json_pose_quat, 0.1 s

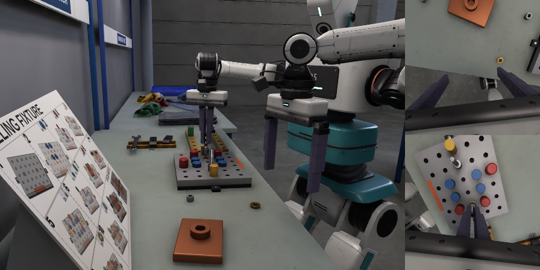R 436 -160 96, 0 0 -100, 70 -71 0, 9. L 451 271 129, 0 0 -100, 0 -100 0, 128. Base. Camera 895 758 372, -42 -87 -25, -90 43 2
{"right": {"position": [0.436, -0.160, 0.096], "rotation": [0.000, 0.925, 0.379, 0.000], "gripper": 0.009}, "left": {"position": [0.451, 0.271, 0.129], "rotation": [0.000, 1.000, 0.000, 0.000], "gripper": 0.128}, "base": [0.000, 0.000, 0.000]}

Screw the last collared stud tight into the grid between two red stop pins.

{"right": {"position": [0.436, -0.159, 0.094], "rotation": [0.000, 0.926, 0.378, 0.000], "gripper": 0.000}, "left": {"position": [0.451, 0.272, 0.129]}}
